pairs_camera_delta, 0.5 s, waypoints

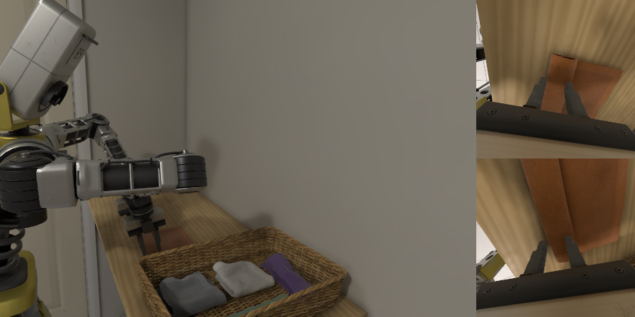R -269 281 986, 13 95 29, 87 -25 42, 34. L -349 247 1127, 13 95 29, 87 -24 43, 34. Base. Camera 532, 4 -98 -21

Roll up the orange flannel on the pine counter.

R: position x=+0 y=+19 z=+4 rotation rx=+0.0 ry=+0.0 rz=+0.0 | L: position x=-3 y=+20 z=+4 rotation rx=+0.0 ry=-0.1 rz=-0.3 | base forward=+0 left=+0 turn_left=+0.0
